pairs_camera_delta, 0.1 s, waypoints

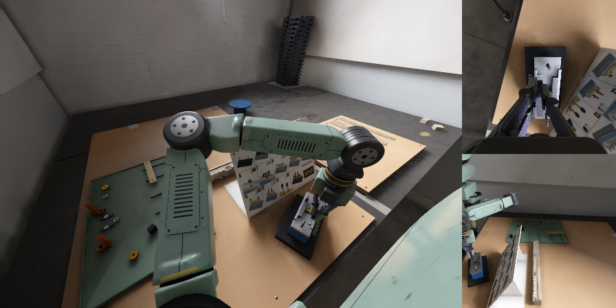R 264 178 484, -1 79 61, -79 -38 48, 6. Base. Camera 577, 0 -79 -62

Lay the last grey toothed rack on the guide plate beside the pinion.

position x=-1 y=+3 z=+3 rotation rx=+0.1 ry=+0.6 rz=+0.1 grip=-6 | base forward=+0 left=+0 turn_left=+0.0
